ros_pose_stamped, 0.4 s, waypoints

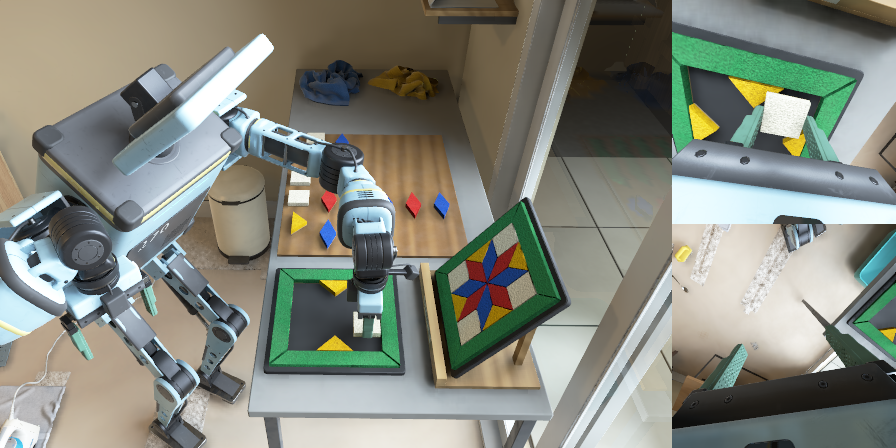R 332 -317 251, 0 0 -100, 20 98 0, 110. L 610 49 56, -1 1 -100, 50 -87 -1, 56. Base. Camera 927 -615 988, -38 64 -67, 86 51 0
right_pose: {position: {x: 0.3322, y: -0.3172, z: 0.2510}, orientation: {x: -0.100, y: -0.995, z: -0.001, w: 0.000}}
right_gripper: {position: 0.1100}
left_pose: {position: {x: 0.6101, y: 0.0488, z: 0.0565}, orientation: {x: -0.966, y: -0.258, z: 0.005, w: 0.004}}
left_gripper: {position: 0.0558}
base: {forward: 0.0000, left: 0.0000, turn_left: 0.000}

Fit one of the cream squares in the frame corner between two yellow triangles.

right_pose: {position: {x: 0.3320, y: -0.3172, z: 0.2510}, orientation: {x: -0.100, y: -0.995, z: -0.002, w: 0.000}}
left_pose: {position: {x: 0.6220, y: 0.0293, z: 0.0480}, orientation: {x: -0.966, y: -0.258, z: 0.000, w: 0.001}}
left_gripper: {position: 0.0498}
base: {forward: -0.0002, left: 0.0001, turn_left: 0.000}
